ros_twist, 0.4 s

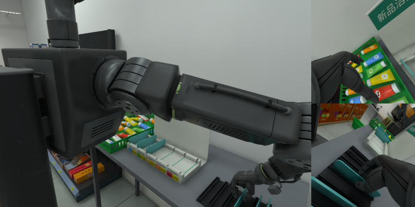R 370 -430 51, -1 1 -100, 21 98 0, 15, tips 13 26 104, 20 53 105, 6 53 106, -8 34 55, -18 33 50. L 548 224 213, -2 2 -100, -100 0 2, 81, tips 13 11 103, 20 -89 104, 5 -89 105, -9 -33 56, -18 -32 50. Base. Camera -206 -424 535, 82 50 -28, 53 -85 1

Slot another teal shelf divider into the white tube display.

right_twist: {linear: {x: -0.001, y: 0.001, z: -0.002}, angular: {x: 0.00, y: 0.00, z: 0.00}}
right_gripper: {position: 0.008}
right_thumb: {thumb_x: 0.000, thumb_y: 0.010, thumb_z: 0.000}
right_index: {index_x: -0.001, index_y: -0.013, index_z: 0.000}
right_middle: {middle_x: 0.000, middle_y: -0.016, middle_z: 0.000}
right_ring: {ring_x: 0.000, ring_y: 0.000, ring_z: 0.000}
right_little: {little_x: 0.000, little_y: 0.000, little_z: 0.000}
left_twist: {linear: {x: 0.000, y: 0.000, z: 0.000}, angular: {x: 0.00, y: 0.00, z: 0.00}}
left_gripper: {position: 0.081}
left_thumb: {thumb_x: 0.000, thumb_y: 0.000, thumb_z: 0.000}
left_index: {index_x: 0.000, index_y: 0.000, index_z: 0.000}
left_middle: {middle_x: 0.000, middle_y: 0.000, middle_z: 0.000}
left_ring: {ring_x: 0.000, ring_y: 0.000, ring_z: 0.000}
left_little: {little_x: 0.000, little_y: 0.000, little_z: 0.000}
cmd_vel: {linear: {x: 0.000, y: 0.000}, angular: {z: 0.000}}
